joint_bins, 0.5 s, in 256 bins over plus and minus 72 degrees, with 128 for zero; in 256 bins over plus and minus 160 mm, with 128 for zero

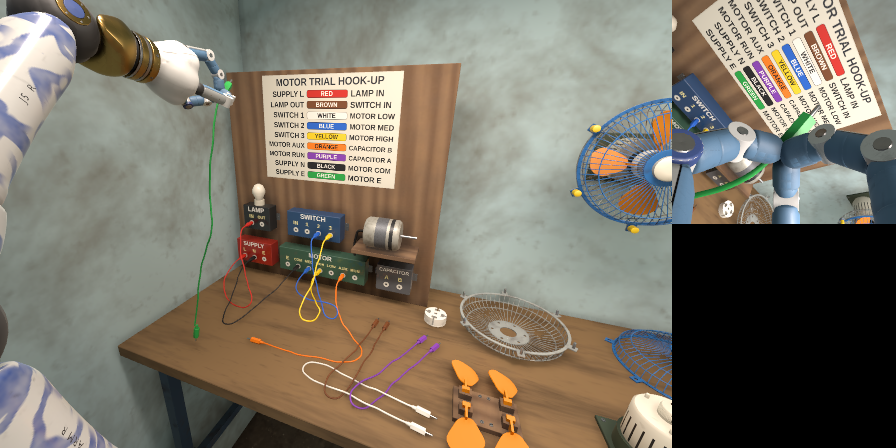R joints 6 -20 24 66 -18 58 81, 418 116 589, 98 -1 -19, 9 -86 50, 1, tips 0 -9 133, 6 3 130, -8 6 134. Torso joints 327. Base. Camera -66 -306 547, 88 35 -33, 37 -93 2

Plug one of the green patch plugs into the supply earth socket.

144 134 166 126 112 139 150 0 128 128 128 128 128 128 128 128 128 128 128 128 128
